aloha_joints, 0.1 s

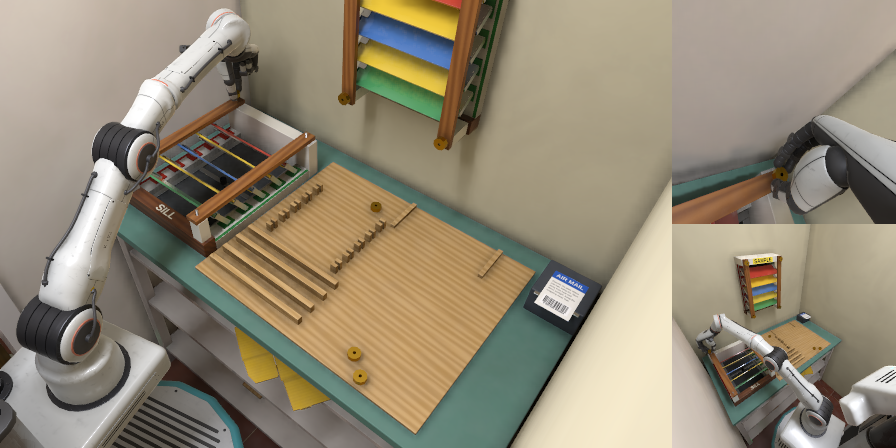R joints -2 47 40 1 69 -52, 867 122 159, 4 2 -100, 87 50 4, 19, tips 22 48 176, 34 87 177, 9 90 178, -14 61 79, -31 60 72. Torso joints 347. Base. Camera -261 -710 1034, 64 28 -72, 42 -91 2
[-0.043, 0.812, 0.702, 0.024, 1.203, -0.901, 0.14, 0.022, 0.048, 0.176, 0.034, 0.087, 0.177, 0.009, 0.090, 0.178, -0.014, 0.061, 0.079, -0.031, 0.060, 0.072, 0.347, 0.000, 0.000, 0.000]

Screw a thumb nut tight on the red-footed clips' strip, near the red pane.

[-0.045, 0.800, 0.721, 0.018, 1.181, -0.877, 0.03, 0.023, 0.063, 0.171, 0.032, 0.081, 0.176, 0.009, 0.080, 0.174, -0.015, 0.060, 0.079, -0.031, 0.059, 0.072, 0.347, 0.000, 0.000, 0.000]
